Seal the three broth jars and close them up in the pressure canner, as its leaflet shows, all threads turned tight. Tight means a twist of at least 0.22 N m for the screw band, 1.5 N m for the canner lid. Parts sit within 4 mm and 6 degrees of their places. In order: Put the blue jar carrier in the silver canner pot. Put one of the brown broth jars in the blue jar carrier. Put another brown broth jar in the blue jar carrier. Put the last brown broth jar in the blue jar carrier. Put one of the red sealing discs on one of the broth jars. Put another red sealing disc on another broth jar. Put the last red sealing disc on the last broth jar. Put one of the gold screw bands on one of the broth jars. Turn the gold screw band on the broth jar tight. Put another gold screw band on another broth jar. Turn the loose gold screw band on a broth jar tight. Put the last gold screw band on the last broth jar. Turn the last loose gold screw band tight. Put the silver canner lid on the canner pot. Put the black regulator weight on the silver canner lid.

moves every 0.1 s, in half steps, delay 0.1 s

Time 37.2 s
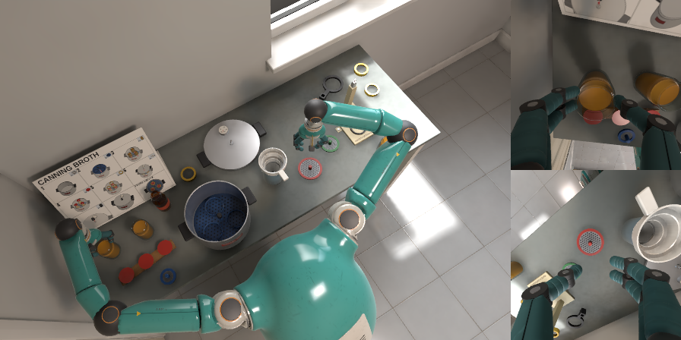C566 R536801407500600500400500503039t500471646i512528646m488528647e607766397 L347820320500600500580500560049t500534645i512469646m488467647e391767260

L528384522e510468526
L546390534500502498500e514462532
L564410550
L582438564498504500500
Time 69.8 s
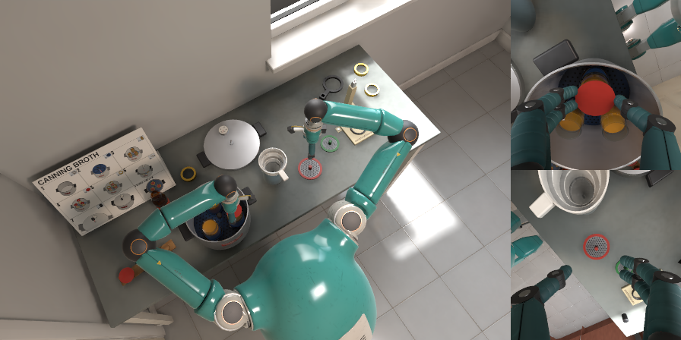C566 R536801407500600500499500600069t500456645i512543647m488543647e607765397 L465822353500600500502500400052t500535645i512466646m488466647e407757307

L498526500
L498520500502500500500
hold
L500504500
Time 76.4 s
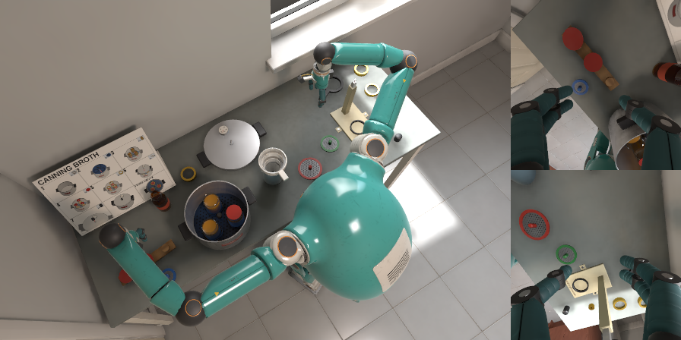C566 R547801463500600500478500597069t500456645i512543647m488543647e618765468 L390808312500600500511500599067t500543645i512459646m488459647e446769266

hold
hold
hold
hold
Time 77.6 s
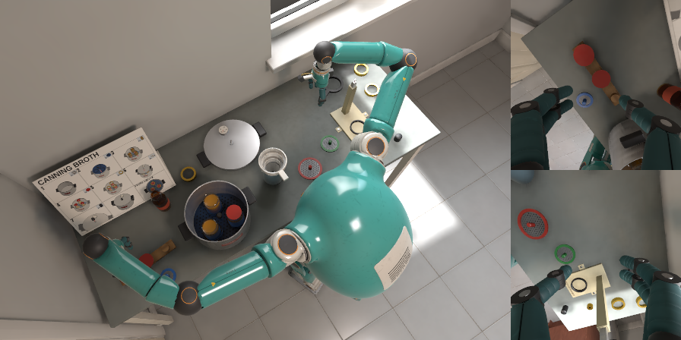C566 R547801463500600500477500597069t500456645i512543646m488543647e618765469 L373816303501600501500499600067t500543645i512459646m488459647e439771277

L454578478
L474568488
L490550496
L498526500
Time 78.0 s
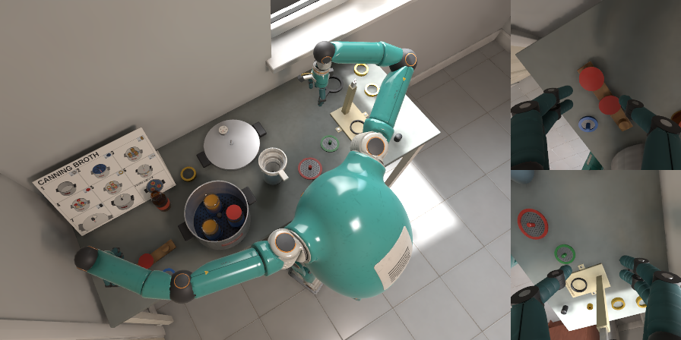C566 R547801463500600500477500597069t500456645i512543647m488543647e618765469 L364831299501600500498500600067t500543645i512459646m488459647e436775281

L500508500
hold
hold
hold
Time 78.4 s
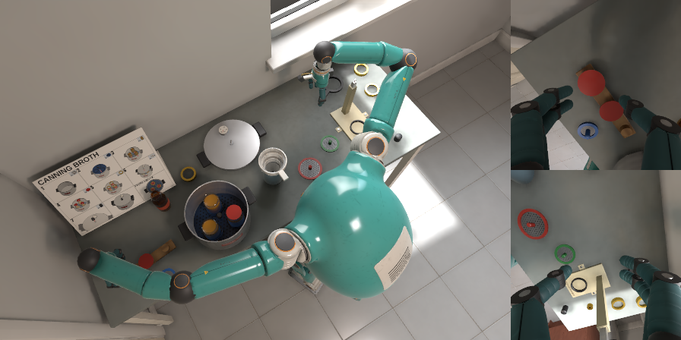C566 R547801463500600500477500597069t500456645i512543647m488543647e618765469 L364833299500600500498500600067t500543645i512459646m488459647e436776280

L498516496
L496534492
L494550490
L494558492
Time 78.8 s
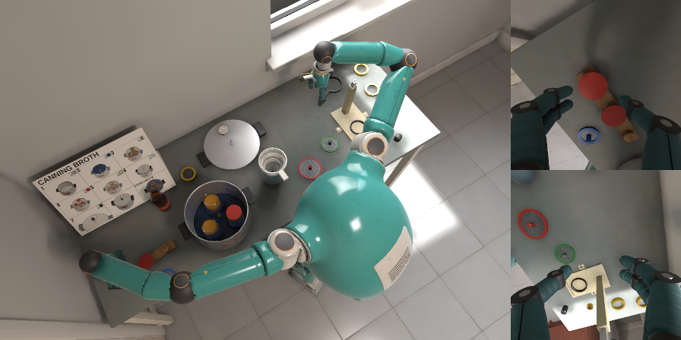C566 R547801463500600500477500597069t500456645i512543647m488543647e618765469 L363840298500600500498500600067t500543645i512459646m488459647e436778280

L496552494
L500540498e498506502
L500522500
L500506500
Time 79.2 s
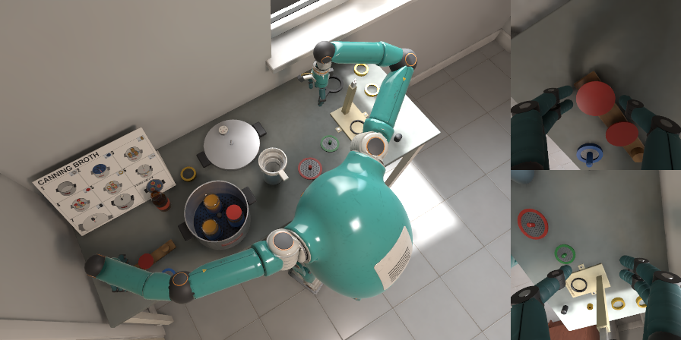C566 R547801463500600500477500597069t500456645i512543647m488543647e618765469 L363848297500600500498500600067t500543645i512459646m488459647e435780281

hold
hold
hold
L500498500t500495500i500505500m500505500
L502498500
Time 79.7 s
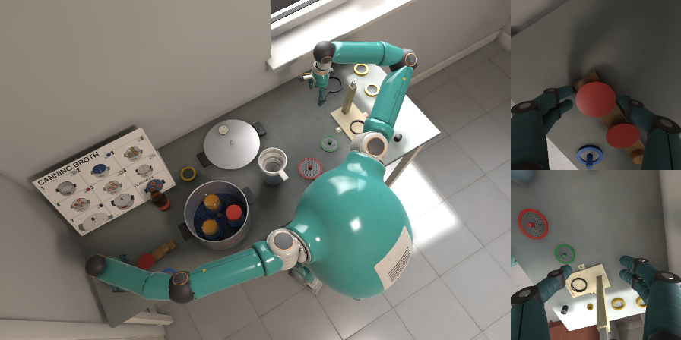C566 R547801463500600500477500597069t500456645i512543647m488543647e618765469 L363849297500600500498500600066t500542645i512460646m488459647e435780281

Lt500495500i500505500m500505500
Lt500495500i500505500m500505500
Lt500495500i500505500m500505500
Lt500495500i500505500m500505500
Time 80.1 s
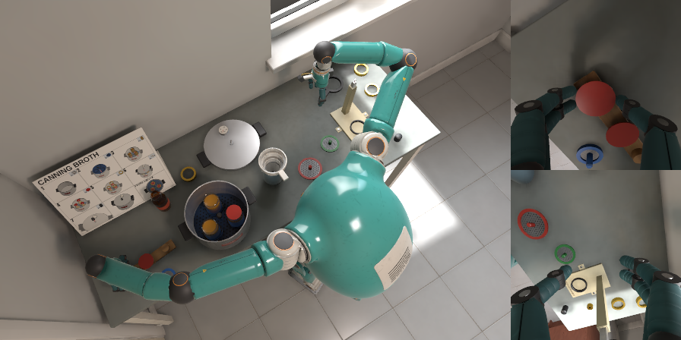C566 R547801463500600500477500597069t500456645i512543647m488543647e618765469 L363848297500600500498500600054t500536646i512466646m488465647e435780280

Lt500500499i500505500m500501500
Lt500497499i500501500m500502499
Lt500493499i500503500m500504499
hold
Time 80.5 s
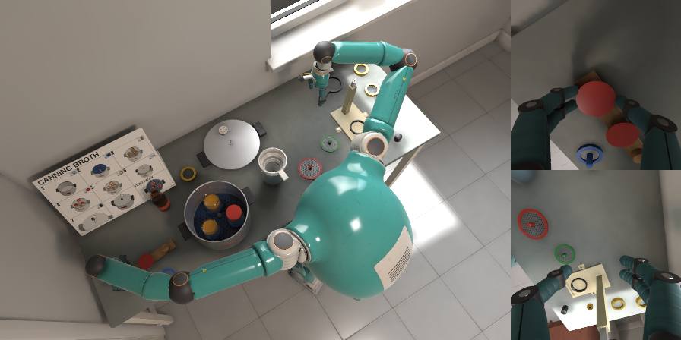C566 R547801463500600500477500597069t500456645i512543646m488543647e618765469 L363848297500600500498500600052t500536645i512467647m488466646e435780280

hold
L500498500i500504499m500505499
L500486500t500495499
L500472500
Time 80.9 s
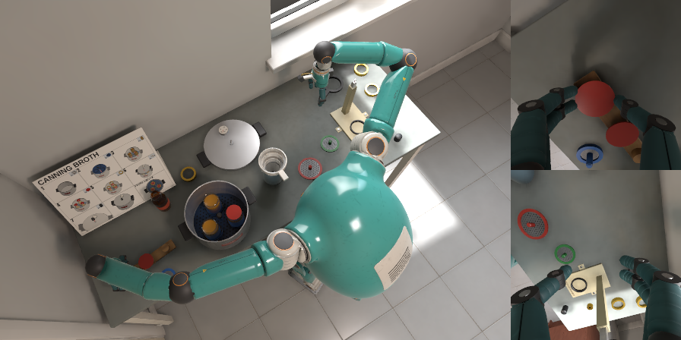C566 R547801463500600500477500597069t500456645i512543647m488543647e618765469 L363847297500600500498500600051t500535645i512467647m488466646e435779280

L504450502
L510428508
L530410524500502500500
L550404542498508500500
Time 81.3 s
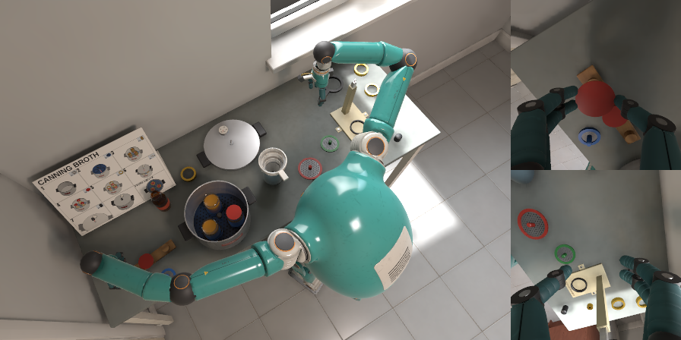C566 R547801463500600500477500597069t500456645i512543647m488543647e618765469 L365835298500600500498500600051t500535645i512467646m488466646e437776279

L568414556498522500500
L580430568500534500500
L588444574500540498500
L592454578500544498500
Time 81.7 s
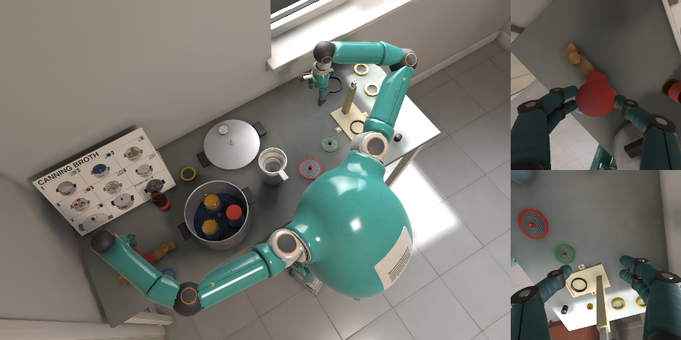C566 R547801463500600500477500597069t500456645i512543647m488543647e618765469 L380818312499600500516500599051t500535645i512467646m488466646e442771272

L592460580500544498500
L594464582500542498500
L594464584500542498500e496484516
L594464582500544498500e492482524
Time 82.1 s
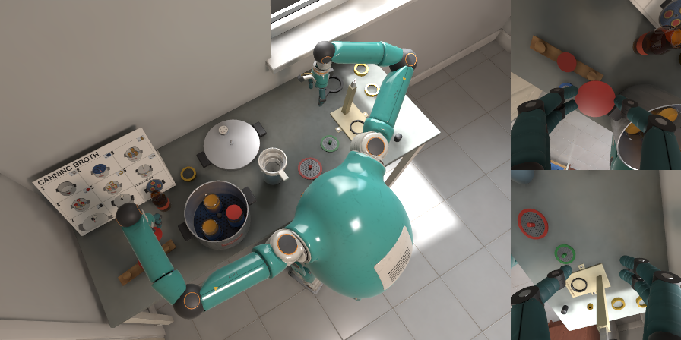C566 R547801463500600500477500597069t500456645i512543647m488543647e618765469 L403808331499600500550501587051t500535645i512467646m488466646e443768271

L596464582500544498500e488480534
L594468582500542498500e486478542
L592472582500540498500
L592480578500540498500
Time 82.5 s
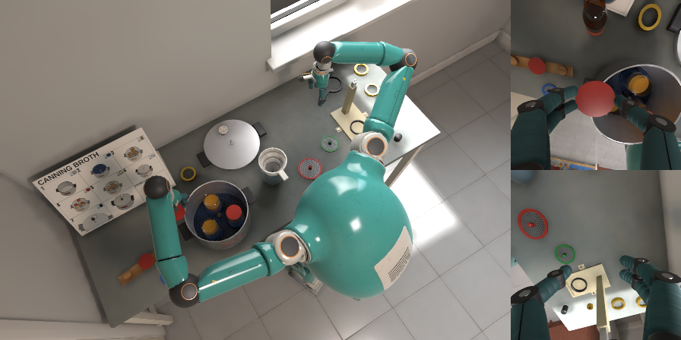C566 R547801463500600500477500597069t500456645i512543647m488543647e618765469 L421802347499600500572501569051t500535645i512467646m488466646e441764277

L586500574500534498500
L576524568500524498500
L558552552500512498500
L536572532e492506518
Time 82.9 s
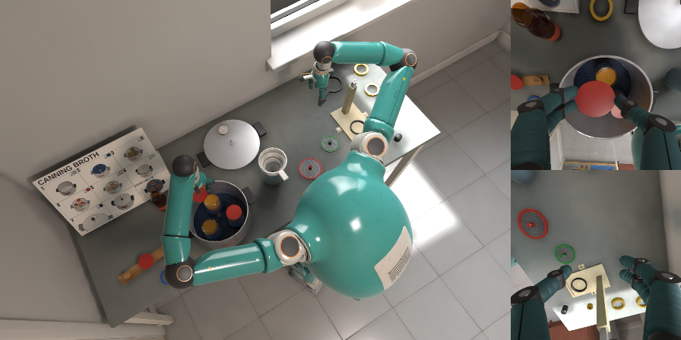C566 R547801463500600500477500597069t500456645i512543647m488543647e618765469 L438804363499600499586501552051t500535645i512467646m488466646e438761289

L516572514
L504558504
L500534500
hold
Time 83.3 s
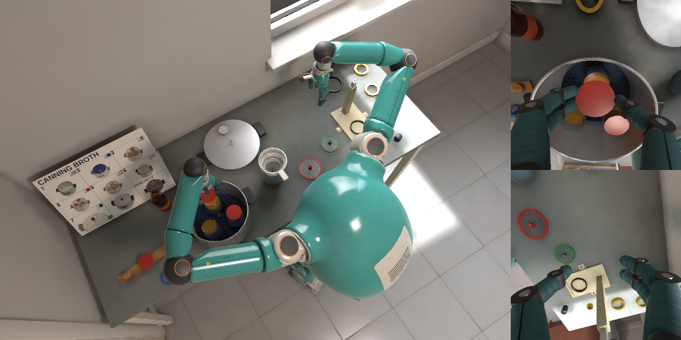C566 R547801463500600500477500597069t500456645i512543647m488543647e618765469 L442818365500600499586500551051t500535645i512467646m488466646e436763292

L498500500502500500500
hold
hold
hold
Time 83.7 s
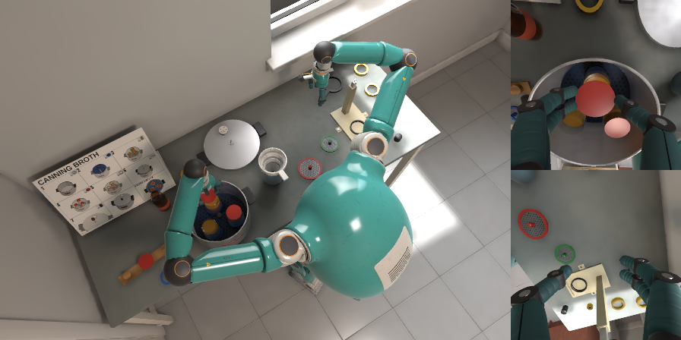C566 R547801463500600500477500597069t500456645i512543647m488543647e618765469 L442818365500600500586500551051t500535645i512467646m488466646e436764291

L502516500502500500500
L502530500504500502500
L502536500506500502500
L502534500506500502500
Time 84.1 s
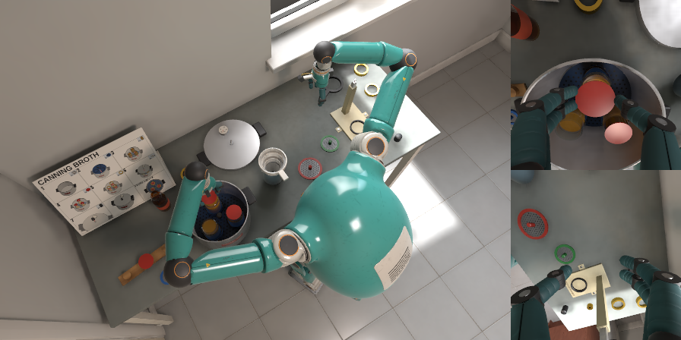C566 R547801463500600500477500597069t500456645i512543647m488543647e618765469 L442823366499600503586499551051t500535645i512467646m488466646e436766290

L502528500
L500518500
L500510500
hold
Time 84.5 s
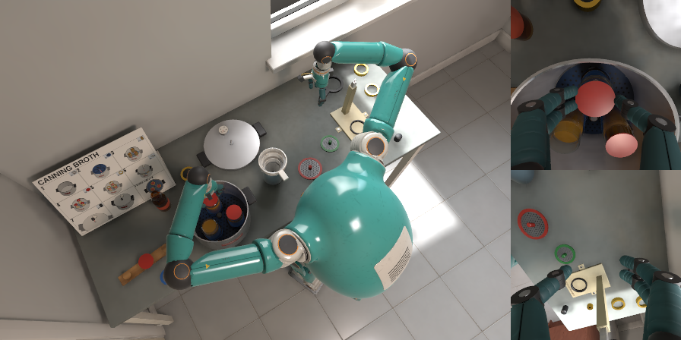C566 R547801463500600500477500597069t500456645i512543647m488543647e618765469 L442827366498600504586499551051t500535645i512467646m488466646e436767289

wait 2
L500500500t500497500i500502500m500502500
L500498500t500501500i500501500m500501500
Lt500502500i500498500m500498500
L500496500t500503500i500497500m500497500
L500478500496500498500t500503500i500495500m500496500
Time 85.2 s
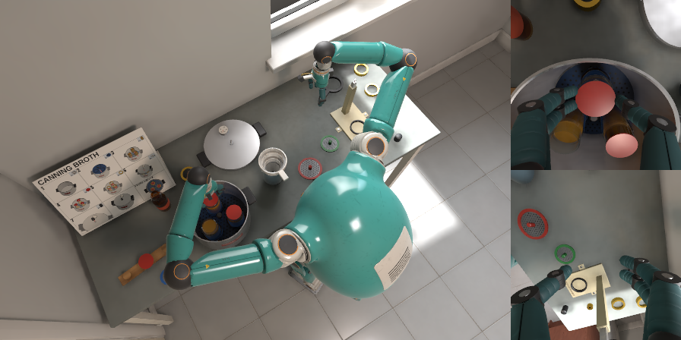C566 R547801463500600500477500597069t500456645i512543647m488543647e618765469 L442827366499600504586499551054t500537645i512466646m488465646e436767289

L500454500492500498500t500505500i500493500m500494500
L500422500494500498500t500505500e506472514
L496402496
L480404480
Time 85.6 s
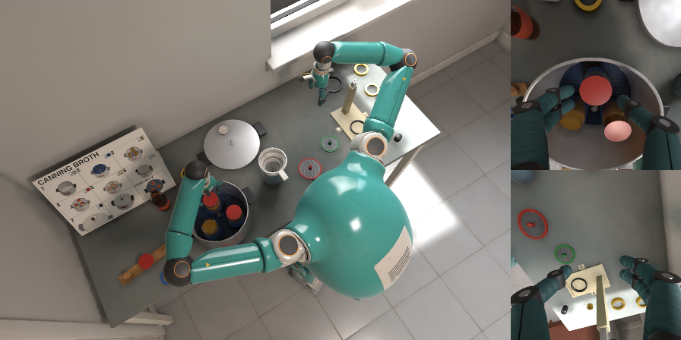C566 R547801463500600500477500597069t500456645i512543647m488543647e618765469 L442817366500600501586500551064t500541645i512460647m488460646e436764291

L458420462498498500500
L432448442498478500500
L414476426500458500500
L406504418500446500500
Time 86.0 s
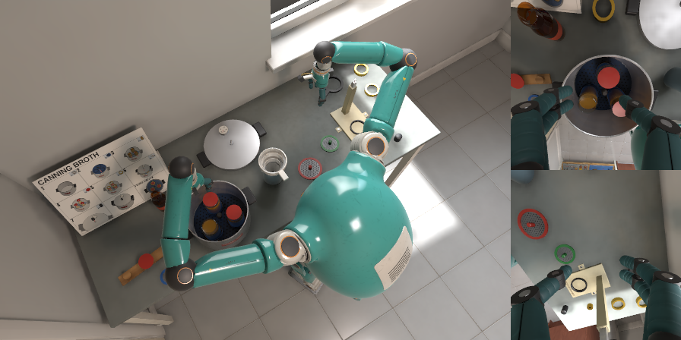C566 R547801463500600500477500597069t500456645i512543647m488543647e618765469 L431800356500600500579500561067t500543645i512459646m488459646e439763283

L404520416500444500500
L404528418498444500500
L406530420498444500500
L406534420500442502500
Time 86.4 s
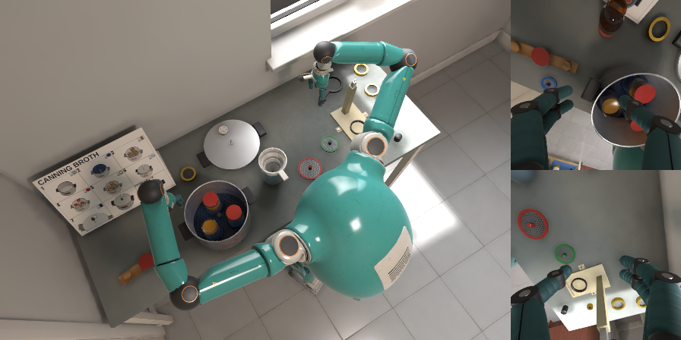C566 R547801463500600500477500597069t500456645i512543647m488543647e618765469 L410804337501600500548499588067t500543645i512459646m488459646e442767273

L408540420500442502500
L412552424500446500500
L416564430500450500500
L430580442500470502500
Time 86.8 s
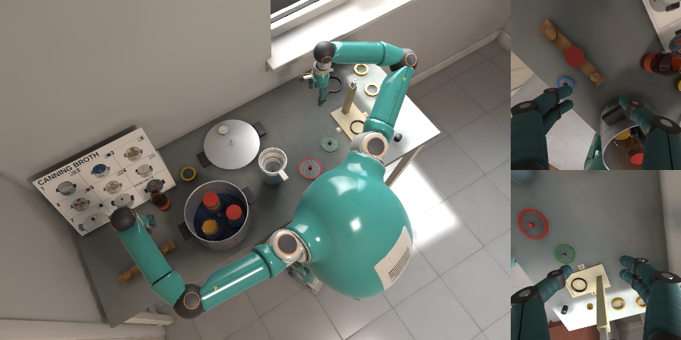C566 R547801463500600500477500597069t500456645i512543647m488543647e618765469 L391814320501600501508499600067t500543645i512459646m488459646e443770270

L448588458498490502500e500508500
L470578478
L488558494
L498534498
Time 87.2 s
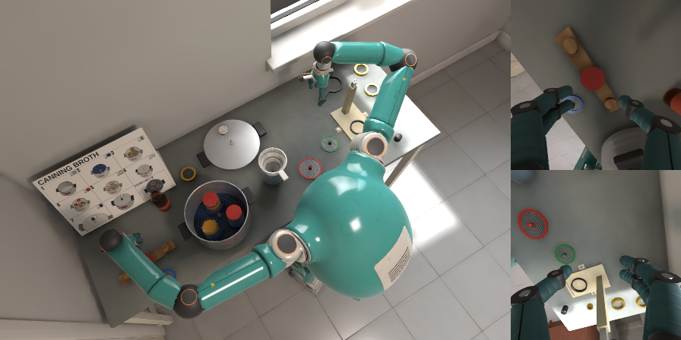C566 R547801463500600500477500597069t500456645i512543647m488543647e618765469 L381831312501600500498500600067t500543645i512459646m488459646e442772271

hold
hold
hold
hold
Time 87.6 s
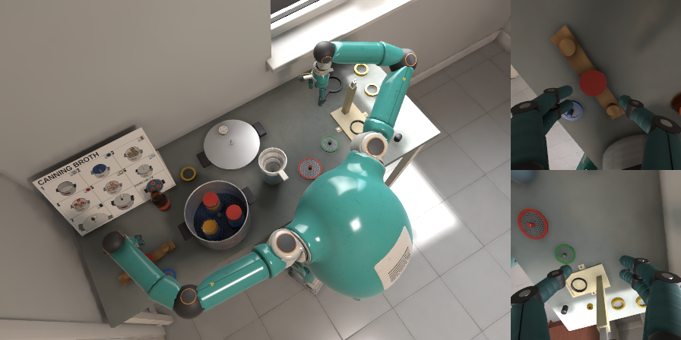C566 R547801463500600500477500597069t500456645i512543647m488543647e618765469 L381834312500600500499500600067t500543645i512459646m488459646e442772270

L498516498
L496534496
L496550494
L494558494
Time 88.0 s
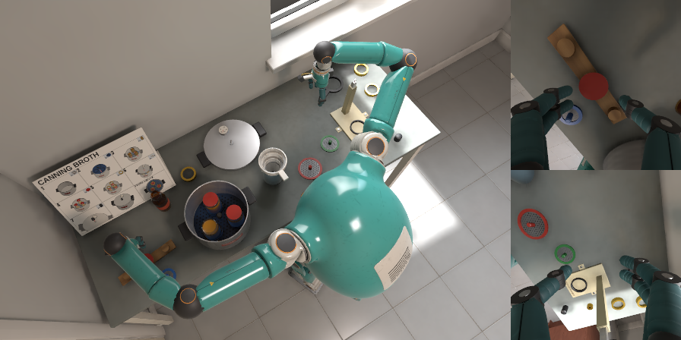C566 R547801463500600500477500597069t500456645i512543647m488543647e618765469 L380840311500600500499500600067t500543645i512459646m488459646e442773271

L496552496
L500540498
L500520500
L500506500
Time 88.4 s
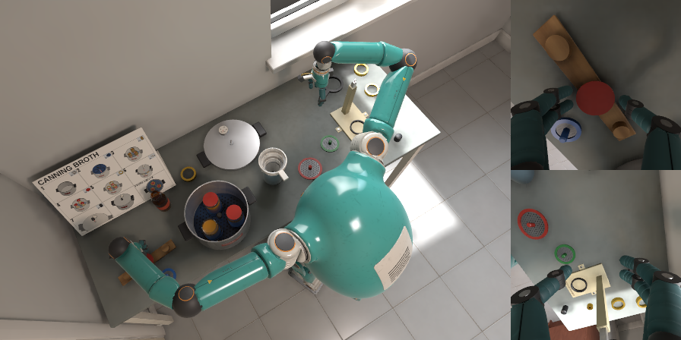C566 R547801463500600500477500597069t500456645i512543647m488543647e618765469 L380849310500600499499501600067t500543645i512459646m488459646e441775271

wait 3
Lt500495500i500505500m500505500
L502500502
Lt500495500i500505500m500505500
Lt500495500i500505500m500505500
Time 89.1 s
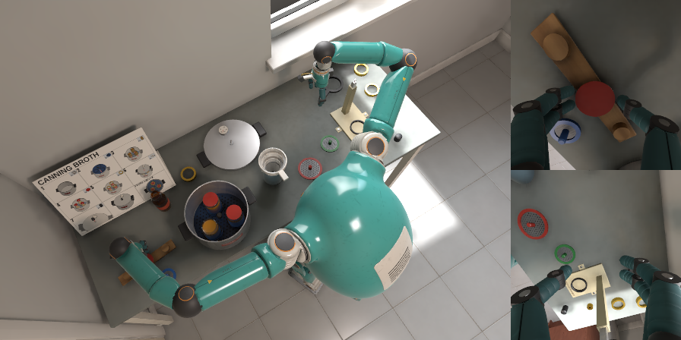C566 R547801463500600500477500597069t500456645i512543647m488543647e618765469 L380849310500600500499500600058t500538645i512463646m488463646e441775271

Lt500495500i500505500m500505500
Lt500495500i500505500m500505500
Lt500500499i500505500m500499500
Lt500498500i500501500m500501500
Lt500494499i500503500m500504500
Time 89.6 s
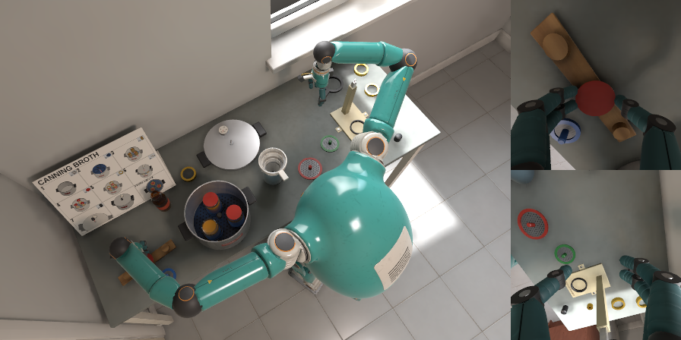C566 R547801463500600500477500597069t500456645i512543647m488543647e618765469 L380849310500600500499500600053t500536645i512467647m488465646e441775271

Lt500493499
Li500504499
L500498500t500494499i500505499m500505499
L500488498
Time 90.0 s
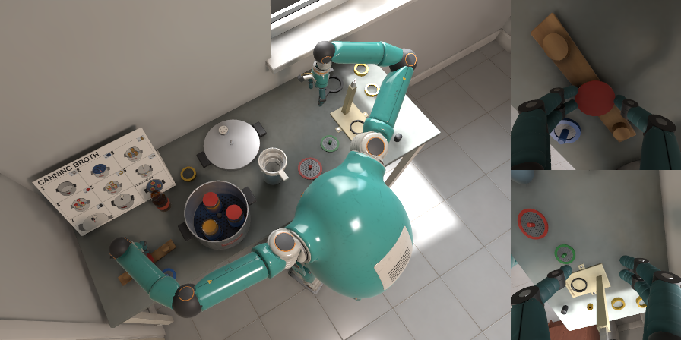C566 R547801463500600500477500597069t500456645i512543647m488543647e618765469 L380849310500600500499500600052t500535645i512466647m488466647e441775271

L500474498
L502456500
L506436502
L518414508
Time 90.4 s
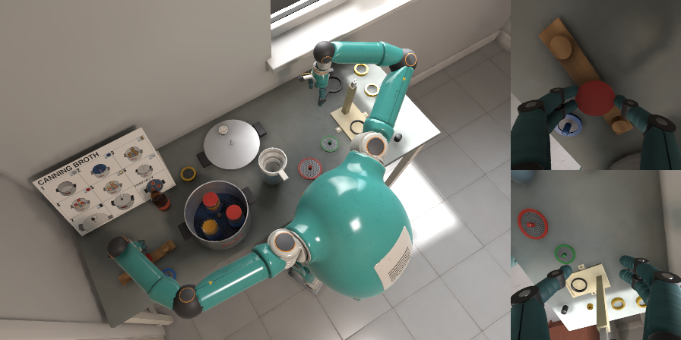C566 R547801463500600500477500597069t500456645i512543647m488543647e618765469 L380841310500600500499500600051t500535645i512467647m488466647e442773270

L534400514
L554402524500496500500
L570412530500486500500
L584428538500464500500
